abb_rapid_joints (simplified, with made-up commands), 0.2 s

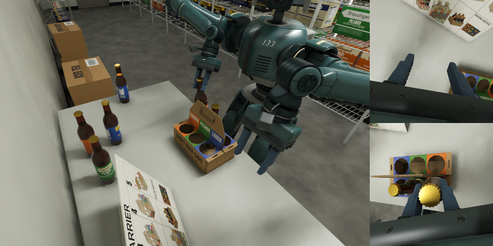R joints 121 30 -104 132 -99 65 93, 372 -24 1065, 45 25 -86, 27 -95 -14, 30. L joints 125 66 -109 94 -85 86 33, 506 391 1122, 31 2 -95, 11 -99 2, 61. Torso joints 403. Base. Camera 804 584 1507, -39 -65 -65, -86 51 1
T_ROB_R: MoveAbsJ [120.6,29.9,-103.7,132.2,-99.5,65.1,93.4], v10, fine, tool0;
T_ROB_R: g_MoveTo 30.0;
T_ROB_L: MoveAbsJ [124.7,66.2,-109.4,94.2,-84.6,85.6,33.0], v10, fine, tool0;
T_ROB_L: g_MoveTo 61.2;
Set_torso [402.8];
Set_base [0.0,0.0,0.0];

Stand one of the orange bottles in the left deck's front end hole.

T_ROB_R: MoveAbsJ [119.5,22.8,-105.2,129.8,-101.2,67.8,96.2], v150, fine, tool0;
T_ROB_R: g_MoveTo 20.2;
T_ROB_L: MoveAbsJ [124.8,66.2,-109.4,94.4,-84.6,85.6,33.1], v10, fine, tool0;
Set_base [0.2,0.1,0.0];
